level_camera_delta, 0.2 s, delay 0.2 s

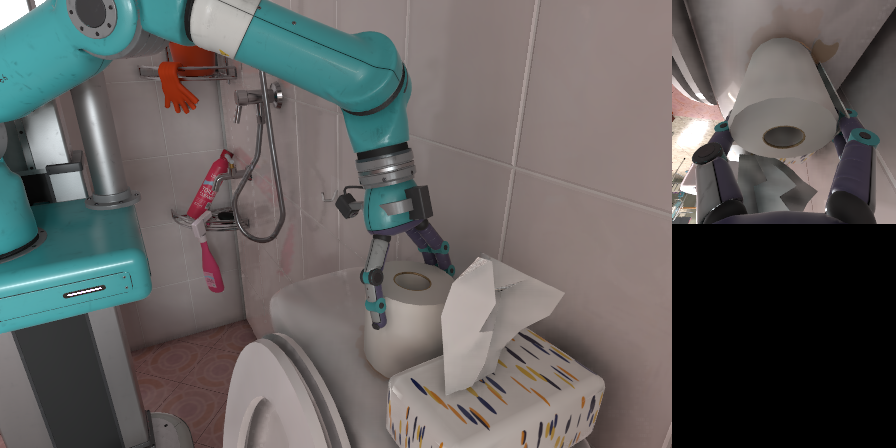R 78 259 407, 21 95 -23, 74 0 67, 88, tips 0 -53 123, 10 50 124, -10 49 125. Camera 1130, -1 39 92, 100 1 0

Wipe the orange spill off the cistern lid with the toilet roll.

R503502546500500500485t500510502i500489501m500491501
